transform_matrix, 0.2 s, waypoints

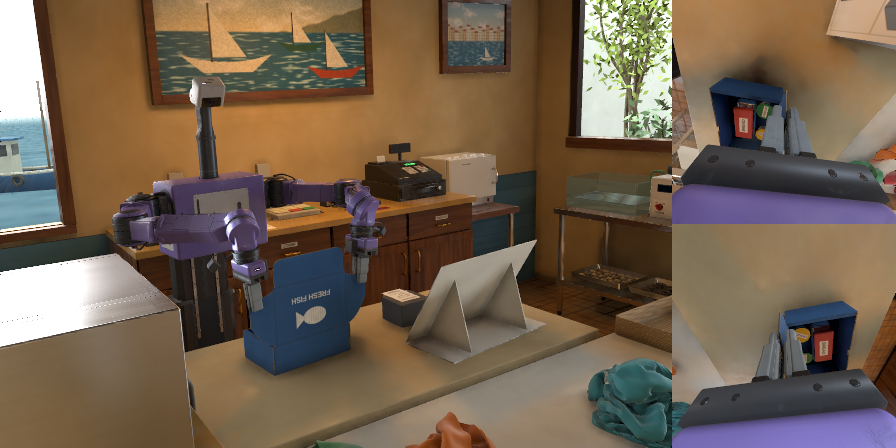R 618 -168 211, 0 10 -99, -100 1 0, 9. L 622 175 210, 0 -10 -99, 100 -1 0, 9. Base. Camera 1961 -888 726, -79 58 -20, 60 80 -5
right matrix: -0.007 -1.000 -0.002 0.618 -0.995 0.007 0.101 -0.168 -0.101 0.003 -0.995 0.211; gripper: 0.009
left matrix: 0.009 1.000 -0.003 0.622 0.994 -0.009 -0.104 0.175 -0.104 -0.002 -0.995 0.210; gripper: 0.009
base: 0.000 0.000 0.000

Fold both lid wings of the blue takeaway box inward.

right matrix: -0.075 -0.997 0.013 0.612 -0.992 0.076 0.103 -0.167 -0.104 -0.005 -0.995 0.208; gripper: 0.000
left matrix: -0.059 0.998 0.013 0.617 0.993 0.060 -0.102 0.175 -0.102 0.007 -0.995 0.206; gripper: 0.000
base: 0.000 0.000 0.001
